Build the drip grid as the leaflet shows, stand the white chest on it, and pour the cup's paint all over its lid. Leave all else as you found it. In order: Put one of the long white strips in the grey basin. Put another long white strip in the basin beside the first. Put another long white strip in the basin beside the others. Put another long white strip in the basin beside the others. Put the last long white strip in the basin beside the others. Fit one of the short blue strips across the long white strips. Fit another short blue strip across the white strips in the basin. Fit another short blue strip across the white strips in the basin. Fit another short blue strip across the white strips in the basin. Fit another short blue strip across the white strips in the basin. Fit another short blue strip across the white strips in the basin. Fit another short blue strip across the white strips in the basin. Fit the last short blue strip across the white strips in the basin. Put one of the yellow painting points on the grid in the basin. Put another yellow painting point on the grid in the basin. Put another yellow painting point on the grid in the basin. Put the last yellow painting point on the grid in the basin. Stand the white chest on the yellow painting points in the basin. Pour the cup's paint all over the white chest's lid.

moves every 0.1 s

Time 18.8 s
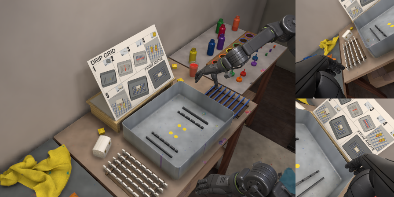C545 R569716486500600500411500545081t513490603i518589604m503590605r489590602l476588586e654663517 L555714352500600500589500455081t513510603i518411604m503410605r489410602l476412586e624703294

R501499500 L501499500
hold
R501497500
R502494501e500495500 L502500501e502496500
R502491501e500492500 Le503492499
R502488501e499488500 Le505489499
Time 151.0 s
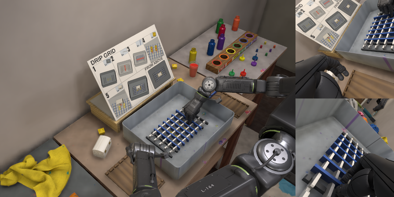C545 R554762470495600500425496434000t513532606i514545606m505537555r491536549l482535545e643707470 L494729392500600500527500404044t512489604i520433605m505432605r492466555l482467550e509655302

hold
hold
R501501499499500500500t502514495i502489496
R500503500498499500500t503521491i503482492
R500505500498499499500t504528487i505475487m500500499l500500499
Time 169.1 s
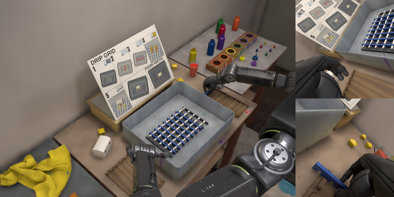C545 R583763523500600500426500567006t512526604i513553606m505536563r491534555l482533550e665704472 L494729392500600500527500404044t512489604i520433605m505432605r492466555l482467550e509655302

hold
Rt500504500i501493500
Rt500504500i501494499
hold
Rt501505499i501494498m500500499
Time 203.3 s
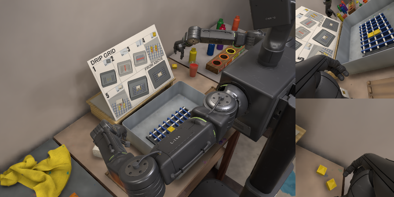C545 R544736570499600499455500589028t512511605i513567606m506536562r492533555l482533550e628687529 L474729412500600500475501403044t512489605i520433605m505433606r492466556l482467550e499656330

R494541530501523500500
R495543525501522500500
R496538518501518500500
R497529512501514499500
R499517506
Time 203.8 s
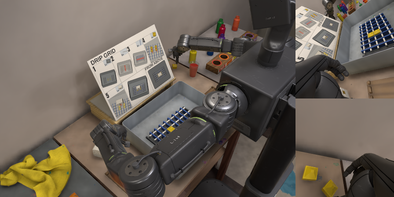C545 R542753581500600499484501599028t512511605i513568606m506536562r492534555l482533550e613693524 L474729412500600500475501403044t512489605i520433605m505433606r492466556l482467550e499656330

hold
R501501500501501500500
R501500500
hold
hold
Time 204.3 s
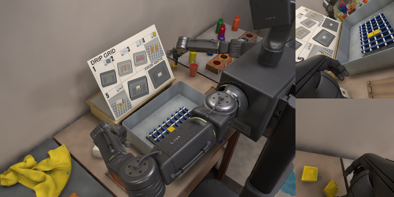C545 R542755582500600500487500599028t512511605i513567606m506536562r492533555l482533550e610693523 L474729412500600501475501403044t512489605i520433605m505433606r492466556l482467550e499656330

R501505501
R501511501500499501500t501501500i500499500
R501515501t501506499i500494499r500500499
R501516501t501502500i500498500r500501500
R501515501t500505499i500495499
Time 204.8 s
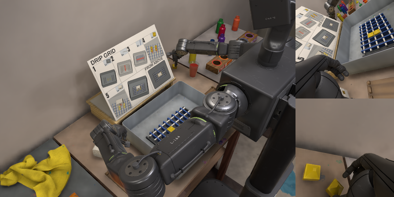C545 R542759583499600500486500599023t513515604i513564605m506536562r492534555l482533550e609695522 L474729412500600501475501403044t512489605i520433605m505433606r492466556l482467550e499656330

R502514500t500498500i500502500r500500501
R501509499
hold
hold
Rt500503500i500497500
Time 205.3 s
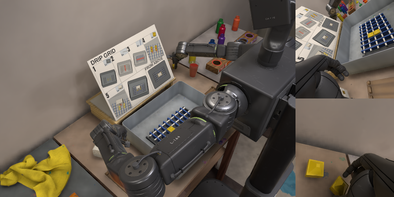C545 R542763583500600500486500599025t513513604i513565605m506536562r492534556l482533550e607696520 L474729412500600501475501403044t512489605i520433605m505433606r492466556l482467550e499656330

Rt500505500i500495500
hold
Rt500504500i500495500
Rt500504500i500496500
Rt500504500i500496500
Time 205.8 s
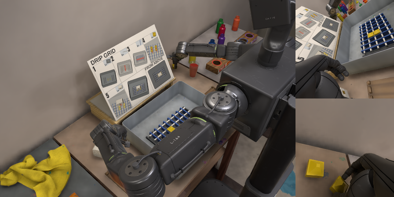C545 R542763583500600500486500599016t513519604i513559605m506536562r492534556l482533550e607696520 L474729412500600501475501403044t512489605i520433605m505433606r492466556l482467550e499656330

R502500500t500504500i500495500
Rt500503499i500496499r500500499
Rt500507498i501492498m500500498r500500498l501500498
Rt500508498i501492498m500500497r500500497
R501498500t500510498i501491498
R501490500m500500497r500500498l501500498
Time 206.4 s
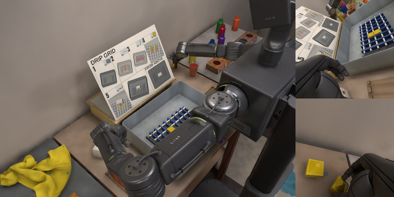C545 R542763583500600500486500599014t512520604i513557605m506537559r492534553l482533548e607696520 L474729412500600501475501403044t512489605i520433605m505433606r492466556l482467550e499656330

R501481499500499500500t501509498m500500497r500500498e507492507
R501472497500497500500r500500498l500500498e514490511
R502468494500493500500e520489512
R504463489500487500500m500500497r500500498l500500498
R505459484500482500500
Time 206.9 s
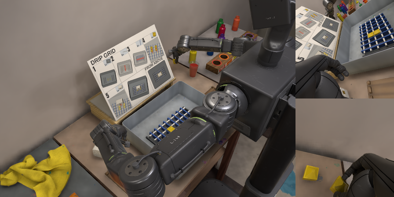C545 R542751580500600501476499597014t513520604i513558605m506537555r492533551l482533545e614692524 L474729412500600501475501403044t512489605i520433605m505433606r492466556l482467550e499656330

R506458479500478500500
R506459476499477500500m500501498r500501498l500501498
R506463472499476500500
R507469468499476500500
R508477465500476500500
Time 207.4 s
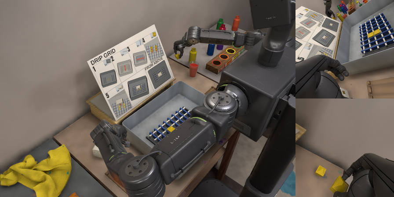C545 R544735569500600501445499584015t513520604i513557605m506538553r492534548l482534543e629687529 L474729412500600501475501403044t512489605i520433605m505433606r492466556l482467550e499656330

R508485463500476500500r500501499l500501499
R509492459499476500500
R509497456499476500500e524490501
R510499453499476500500e523491500
R510500452499476500500r499501499
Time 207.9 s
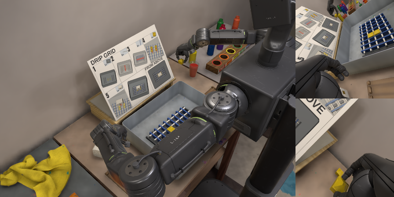C545 R548732551500600501420499560015t513520604i513557605m506538553r492535547l482535543e641683529 L474729412500600501475501403044t512489605i520433605m505433606r492466556l482467550e499656330

R509500451499476500500
R507500451499476500500
R504500452499476500500
R501500452499476500500
R498500452499476500500
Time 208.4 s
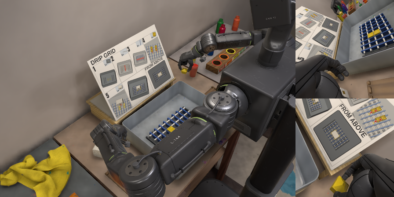C545 R549732533500600501405500532015t513520604i513557605m506538553r491536547l482535542e647681528 L474729412500600501475501403044t512489605i520433605m505433606r492466556l482467550e499656330

R495500452500476500500
R492500452500476500500
R490500452500476500500
R490500453499476500500
R490500453499476500500
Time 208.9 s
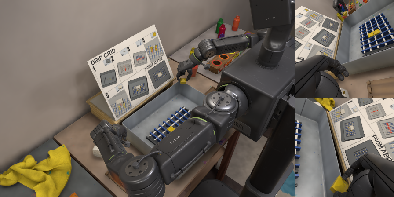C545 R545732510500600501400500493015t513520604i513557605m506538553r491536547l482535542e642684528 L474729412500600500475501403044t512489605i520433605m505433606r492466556l482467550e499656330

R491501454499476500500
R491503455500476500500
R493507456500477500500
R494512457500477500500e476509498
R496518458499477500500
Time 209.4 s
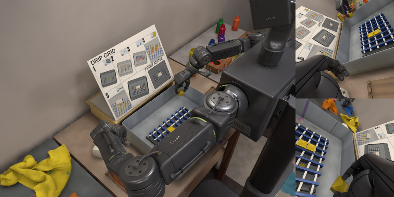C545 R541735491500600501409500459015t513520604i513558605m506538553r491536547l482535542e632688528 L474729412500600500475501403044t512489605i520433605m505433606r492466556l482467550e499656330

R498523459499476500500
R500526460500476500500
R501528461500477500500
R501529463500477500500
R501528465499478500500
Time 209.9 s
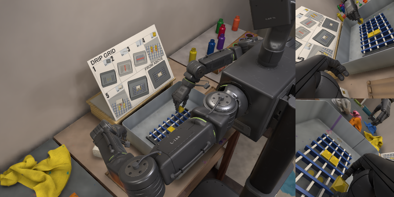C545 R540747475500600501428501430015t513520604i513558605m506538553r491536547l482535542e623694525 L474729412500600501475501403044t512489605i520433605m505433606r492466556l482467550e499656330

R501524471500481500500
R501518477500486501500
R502511486500492501500
hold
R502501499500499500500
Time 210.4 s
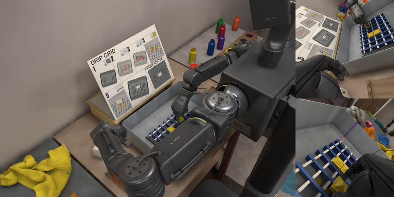C545 R540753467500600500441500420015t513520604i513558605m506538553r491536547l482535542e617698521 L474729412500600501475501403044t512489605i520433605m505433606r492466556l482467550e499656330

hold
hold
R501503500499501500500
R501507500499503500500
R501509500499503500500
R501509500
